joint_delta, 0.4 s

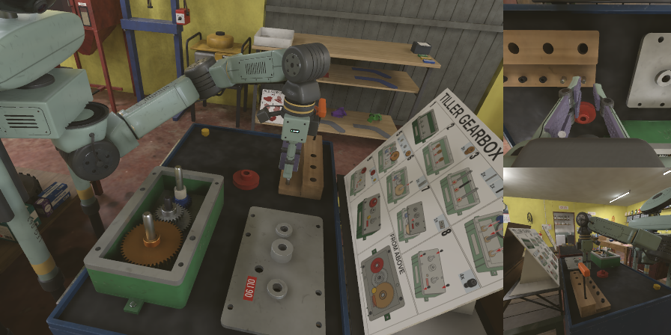R joints -40 109 70 91 69 109 136, 710 -77 71, -1 0 -100, -24 -97 0, 21. Torso joints 600. Base. Camera 558 -651 480, 9 81 -58, 100 -7 6

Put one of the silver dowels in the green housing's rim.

R498496502496509496510500 B500500500
